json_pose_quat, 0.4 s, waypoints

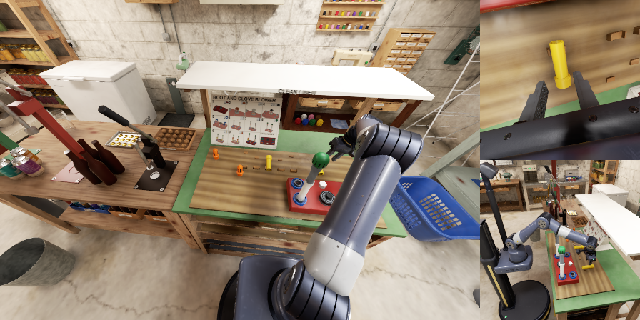R 622 -222 118, 9 24 -97, -13 97 23, 39. Base. Camera 21 161 703, 68 8 -73, 11 -99 0
{"arm": {"position": [0.622, -0.222, 0.118], "rotation": [0.052, -0.062, 0.990, 0.117], "gripper": 0.039}, "base": [0.000, 0.000, 0.000]}

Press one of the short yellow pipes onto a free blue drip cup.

{"arm": {"position": [0.631, -0.212, 0.081], "rotation": [0.045, 0.007, 0.992, 0.121]}}
